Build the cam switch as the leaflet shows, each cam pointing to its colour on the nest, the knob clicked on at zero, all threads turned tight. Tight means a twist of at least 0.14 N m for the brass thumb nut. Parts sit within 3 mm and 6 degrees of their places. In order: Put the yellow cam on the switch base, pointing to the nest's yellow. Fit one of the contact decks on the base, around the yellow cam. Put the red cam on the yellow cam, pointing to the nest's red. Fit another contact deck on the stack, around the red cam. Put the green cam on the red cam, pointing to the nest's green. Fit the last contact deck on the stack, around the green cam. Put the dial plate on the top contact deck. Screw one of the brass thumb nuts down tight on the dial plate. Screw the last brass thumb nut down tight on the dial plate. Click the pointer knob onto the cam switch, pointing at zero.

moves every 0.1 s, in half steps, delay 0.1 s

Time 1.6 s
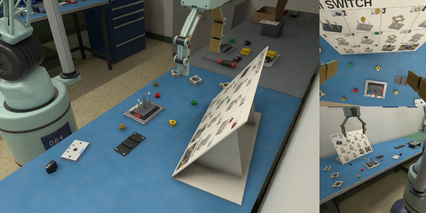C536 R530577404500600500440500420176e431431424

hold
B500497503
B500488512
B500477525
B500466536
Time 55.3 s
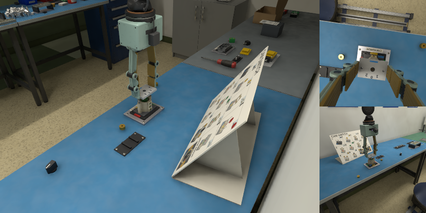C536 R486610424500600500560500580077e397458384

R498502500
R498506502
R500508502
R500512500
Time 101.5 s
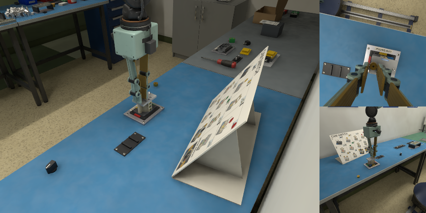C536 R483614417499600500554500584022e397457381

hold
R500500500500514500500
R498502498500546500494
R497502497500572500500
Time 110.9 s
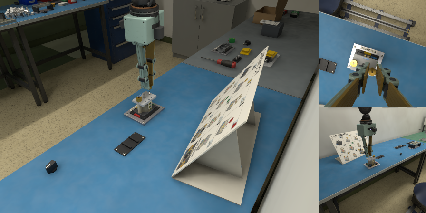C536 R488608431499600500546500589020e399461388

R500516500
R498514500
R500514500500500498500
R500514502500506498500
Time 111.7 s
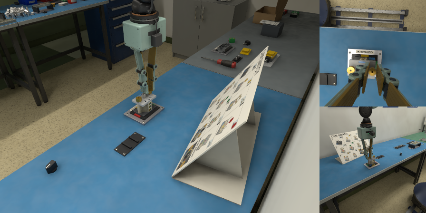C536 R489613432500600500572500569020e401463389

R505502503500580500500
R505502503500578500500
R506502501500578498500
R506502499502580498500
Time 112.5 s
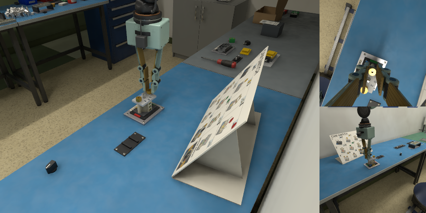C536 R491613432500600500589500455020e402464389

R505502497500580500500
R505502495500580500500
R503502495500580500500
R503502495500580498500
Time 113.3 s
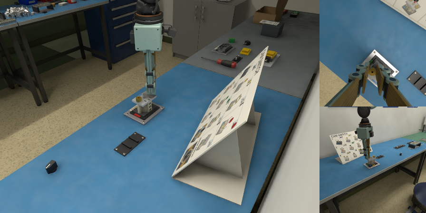C536 R492613430500600500487500401020e403464388

R499502494500580500500
R497502495498574500500
R498502498498544500500
hold
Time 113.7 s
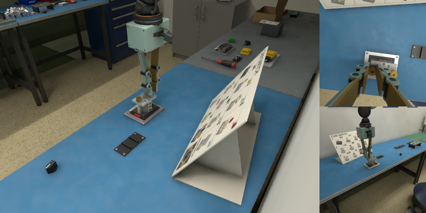C536 R492613429500600500436500423020e402464387

hold
R500502500500500500500
R500502500500500500510
R500502500500500500505
hold
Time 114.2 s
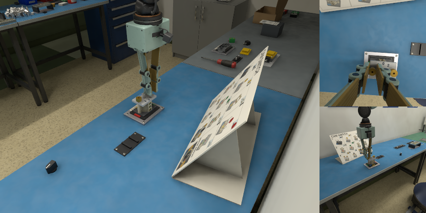C536 R492613429500600500434500425020e402464387

hold
R500498500500494500500
R502490502500464500500
R501484504500434500500
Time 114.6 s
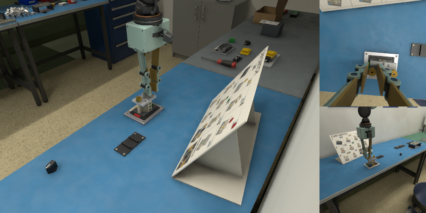C536 R492613429500600500438500421025e402464387

R501488506500420500500
R501494506500418500500
R501500504500420500500
R501500504500420500500
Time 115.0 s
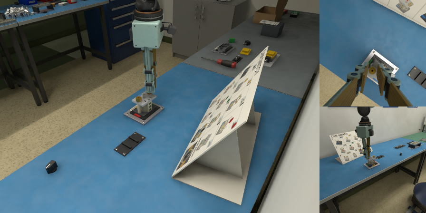C536 R492611430500600500494500400025e402463387

R501500506500420500500
R499500506498420500500
R497500505498420500500
R495500505500420500500
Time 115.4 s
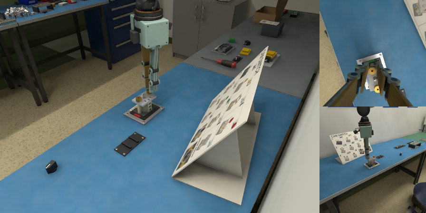C536 R492611431500600500553500416025e402463388

R495500503500420500500
R496500501500420500500
R496500501500420500500
R496500501500418500500
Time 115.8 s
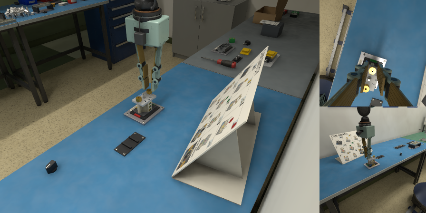C536 R491611432500600500593500463025e401463389

R496500501500418500500
R494500501500420500500
R494500499500420500500
R495500497500420500500
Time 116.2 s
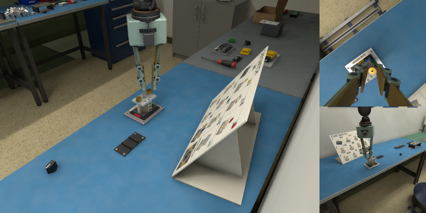C536 R490611432500600500597500524025e400463389

R495500497500420500500
R495502497500420500500
R497504497500426500500
R500508498500454500500
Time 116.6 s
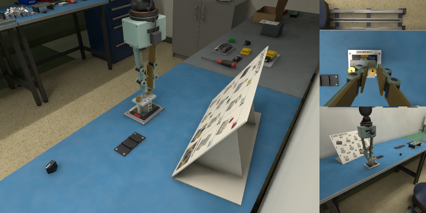C536 R488612432500600500565500576025e400462388

R500510498500484500491
R500508500
hold
hold
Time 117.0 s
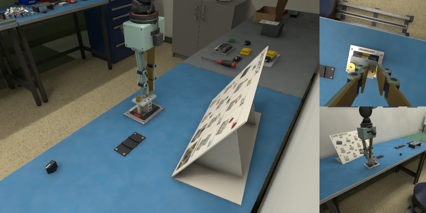C536 R488613431500600500554500584021e400462388

hold
hold
R500500500500506500495
R502500500500536500500
R503500503500566500500
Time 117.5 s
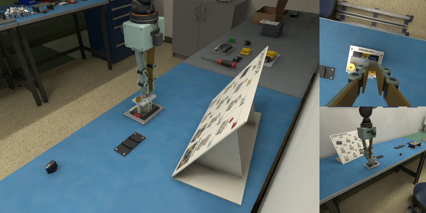C536 R488613431500600500556500583020e400462389

R503500503500578500500
R505500503500580500500
R505500503500582500500
R506500501500582500500
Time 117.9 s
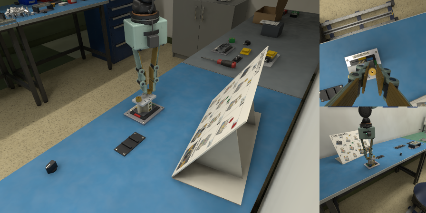C536 R489613432500600500591500541020e401463389

R506500501500580500500
R506500499500580500500
R506500499500580500500
R504500499500580498500
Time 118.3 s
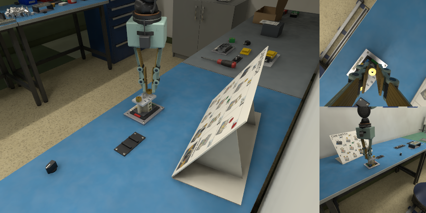C536 R491613432499600500598500479020e402464389

R505500497500580498500
R505500497500580500500
R505500495502580500500
R503500495500580500500
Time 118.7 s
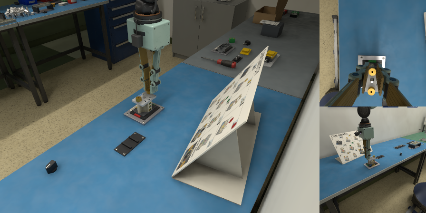C536 R492613432500600500568500426020e402464389

R503500495500582500500
R501502496498580500500
R501502494500580500500
R499500494500580500500
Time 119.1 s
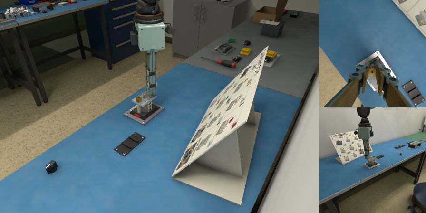C536 R492613430500600500512500401020e403464388

R499500494500580500500
R497502495498580500500
R497502495498576500510
R498502498500546500504
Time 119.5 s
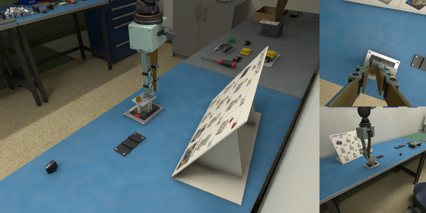C536 R492613429500600500452500413020e402464388

hold
R500500500500502500500
hold
hold
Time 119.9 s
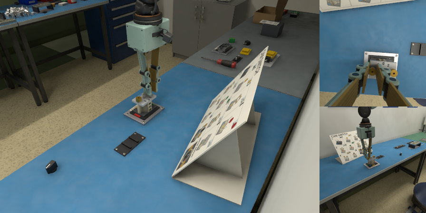C536 R492613429500600500434500425020e402463387

hold
hold
R500500500500494500500
R502492502500464500500
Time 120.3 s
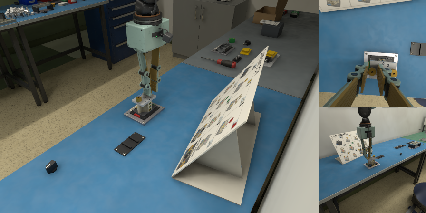C536 R492613429500600500434500425024e402463387

R503484503500434500500
R503486505500422500500
R501496506500420500500
R501502506500418500500
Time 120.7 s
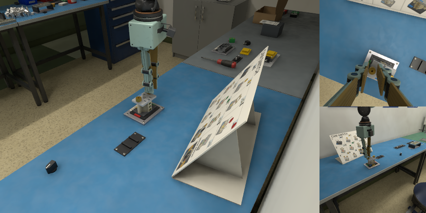C536 R492611430500600500471500404024e401463387

R501500506500418500500
R499500506500420500500
R497500505498420500500
R497500503498420500500
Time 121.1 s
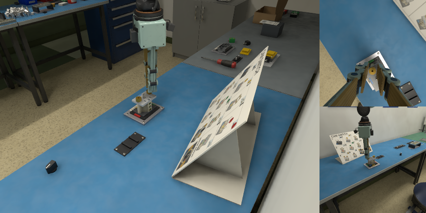C536 R492611431500600500532500405024e402463388

R497500503500420500500
R497500503500420500500
R495500503500420500500
R495500503500418500500
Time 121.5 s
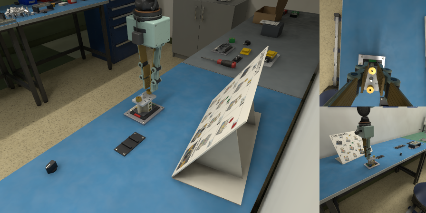C536 R491611432500600500581500442024e401463389

R496500501500420500500
R494500501500420500500
R494500499500420500500
R494500499500420500500
